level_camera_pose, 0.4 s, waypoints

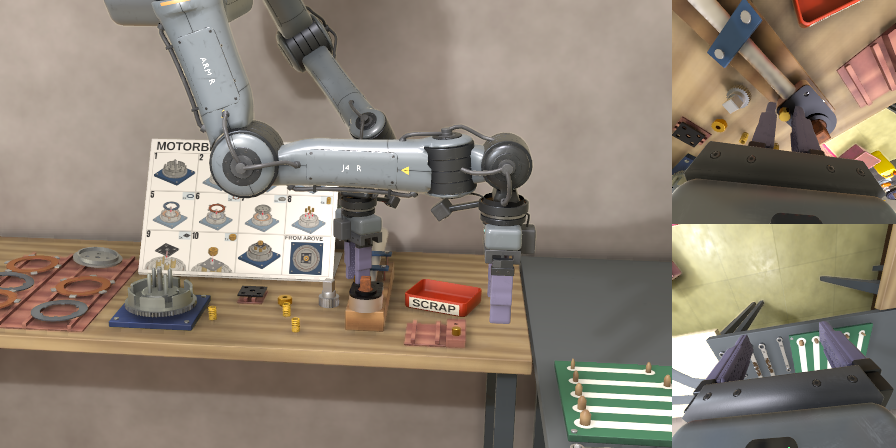R 236 558 1451, 0 100 0, 11 0 99, 94. L 43 688 1933, 0 100 0, 51 0 -86, 24. Base. Camera 775, 0 29 96, 100 0 0
R559640613500600500511500599094 L511672733500600500551500414024 B500500500

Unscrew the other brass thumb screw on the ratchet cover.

L511672733500600500459500409024
